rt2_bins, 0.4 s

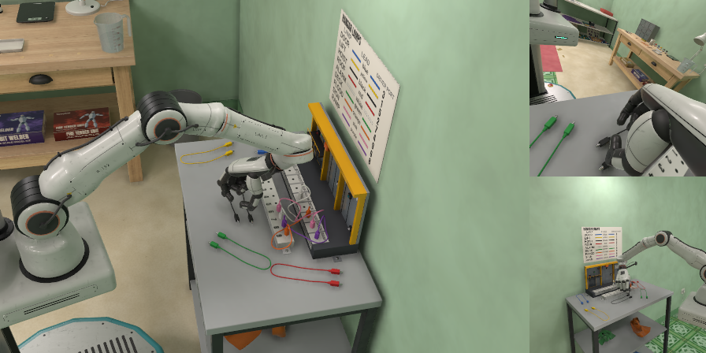R 597 52 847, -22 -6 -97, -47 88 5, 10, tips 24 44 154, 25 89 157, 9 61 105, -14 57 94, -30 55 85. Base. Camera 66 -1074 2033, 37 66 -65, 89 -45 4

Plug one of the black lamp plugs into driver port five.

0 129 131 126 114 130 180 236 128 128 128 128 128 128 128 128 128 128 128 128 128 128 128 128 128 128
